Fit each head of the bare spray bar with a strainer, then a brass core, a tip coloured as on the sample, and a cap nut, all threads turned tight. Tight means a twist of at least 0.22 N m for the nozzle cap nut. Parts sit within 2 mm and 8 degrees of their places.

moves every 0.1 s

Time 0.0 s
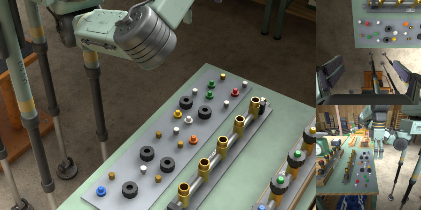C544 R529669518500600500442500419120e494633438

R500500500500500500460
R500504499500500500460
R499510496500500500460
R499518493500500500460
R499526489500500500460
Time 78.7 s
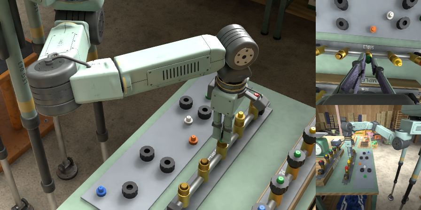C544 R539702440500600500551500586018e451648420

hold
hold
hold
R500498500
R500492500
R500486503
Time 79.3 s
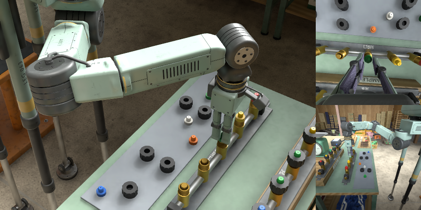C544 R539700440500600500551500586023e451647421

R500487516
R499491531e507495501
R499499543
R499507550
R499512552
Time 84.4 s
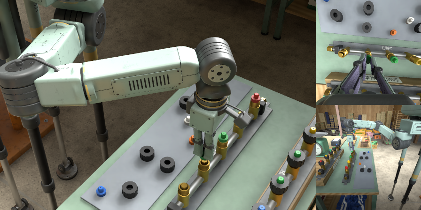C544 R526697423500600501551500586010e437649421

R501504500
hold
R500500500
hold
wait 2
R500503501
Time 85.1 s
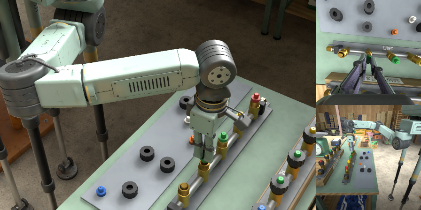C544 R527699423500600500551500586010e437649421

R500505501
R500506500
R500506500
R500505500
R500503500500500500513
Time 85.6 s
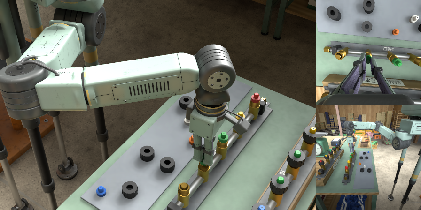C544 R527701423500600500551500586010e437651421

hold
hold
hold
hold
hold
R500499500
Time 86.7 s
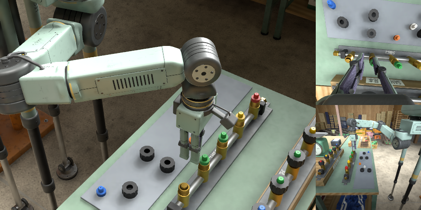C544 R520697422500600500551500586023e430649423

R449509494e449513513
R448513494e449516516
R447515494e449517520
R448515494
R448515493
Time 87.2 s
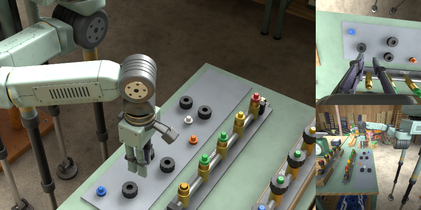C544 R488704418500600500551500586023e403657432

R448516493
R450518494
R461518496
R474516497
R488512498
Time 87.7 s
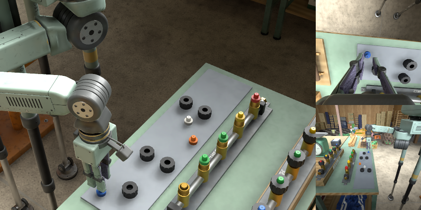C544 R467713416500600500551500586023e384665447

R497507499
R500504500
hold
hold
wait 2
R500505500
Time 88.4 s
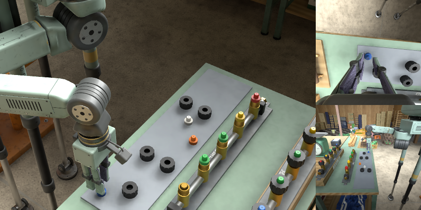C544 R467715416500600500551500586023e383666447

R500510500
R500512500
R500510500
R500507500
R500503500500500499485
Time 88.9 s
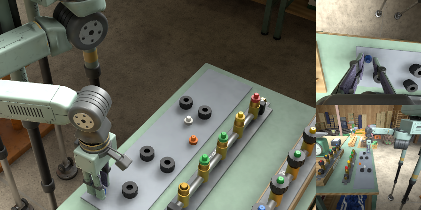C544 R467720415500600500551500586023e383669448

hold
hold
hold
hold
R500500500500500500496
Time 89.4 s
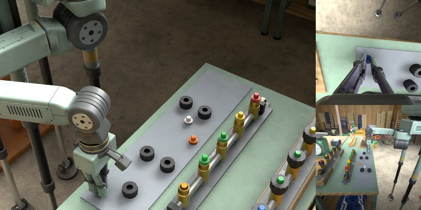C544 R467720415500600500551500586011e383669448

R500499500
R500493500
R502487500
R511482498
R521479495
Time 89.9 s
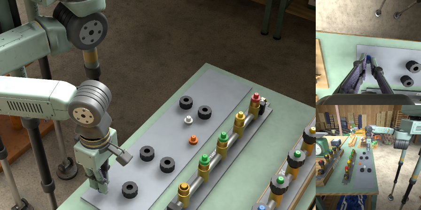C544 R469715415501600500551500586010e384666446

R531478493
R538479492
R541481491
R541483491
R542483491
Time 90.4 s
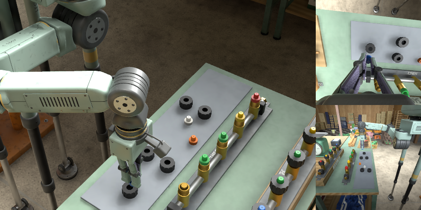C544 R489704411500600501551500586010e403657432

R542484492e539490480
R541485491e540492482
R540487491
R533494493
R524500495
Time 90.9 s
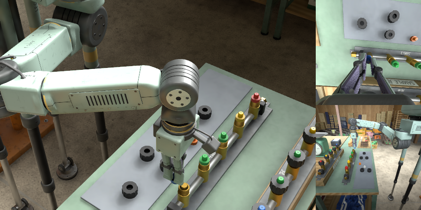C544 R511697407500600501551499586010e424652423

R512504497
R503505499
R500503500
hold
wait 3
R499503500
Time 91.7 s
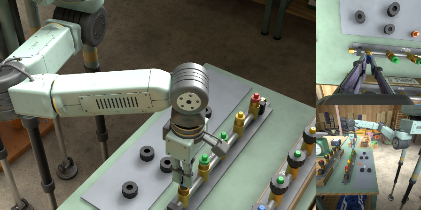C544 R514698406501600500551500586010e426653422

R499506500
R500507500
R501506500
R500504500
R500503500500500500513
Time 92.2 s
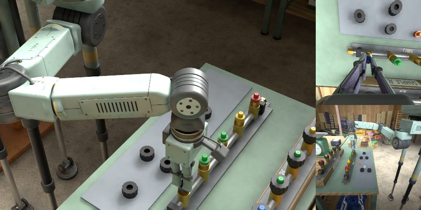C544 R514701406500600500551500586010e426654422

R500501500
hold
hold
hold
hold
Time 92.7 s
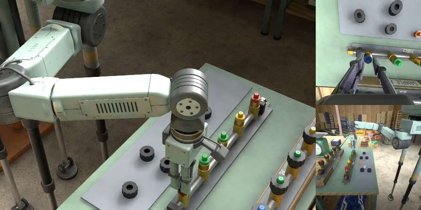C544 R514702406500600500551500586023e426655422

R500499500500500500521
R500492500
R498486501500499500500
R488485504500491500500e491491505
R475491508500481500500e477487511
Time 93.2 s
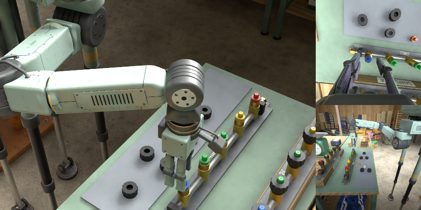C544 R510697407500600500542500591044e424652423

R464507512500470500500e464498514
R458522514500462500500e459518514
R456531514500458500500
R460531513500458501500
R467527511500457501500
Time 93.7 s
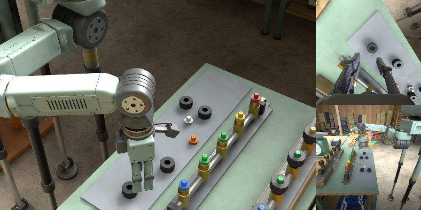C544 R490708414500600499477501597044e402661432

R477520508501459501500
R487513504501466501500
R495508501500475500500
R500504500500487500500
hold
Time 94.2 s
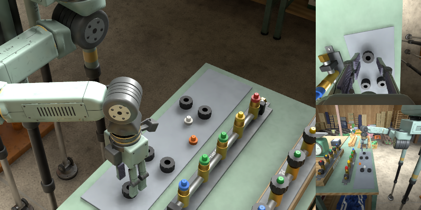C544 R484715416500600500430500571044e396667436

R500500500
hold
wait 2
R500507500
R499513500
R499515499
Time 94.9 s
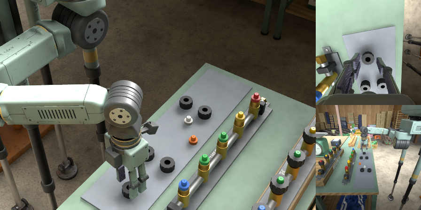C544 R483718416500600500430500571044e396669436

R500513500
R500509500
R500504500500500500484
hold
hold
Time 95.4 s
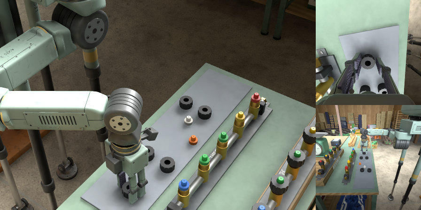C544 R483722416500600500430500572036e396671436

R500499500
hold
hold
R500499500500500500492
R501493500
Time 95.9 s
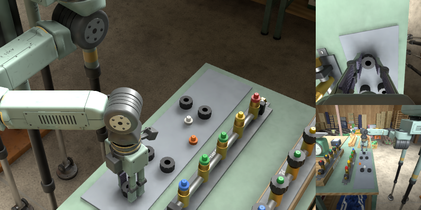C544 R483721416500600500430500572033e396670436

R501486500500499500500
R502477499500490500500
R506469498500479500500e505471498
R514464495500467500504e515466493
R523462492500457500500e522466490
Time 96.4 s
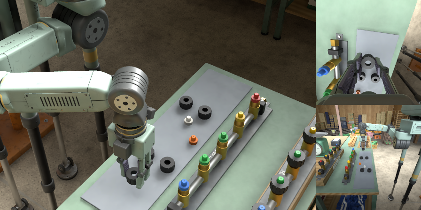C544 R488705414500600500408500539033e399660434

R532468489500452500500e532473485
R538476487500452500500e538479483
R542483486500451500500e542483483
R542489486499454500500e541492484
R534495489499463499500
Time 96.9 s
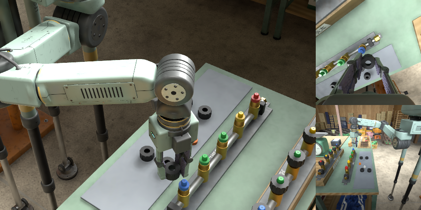C544 R509694407500600500411500454033e420649426

R525502492500473499500
R512506495500485499500
R504506498
hold
hold
hold
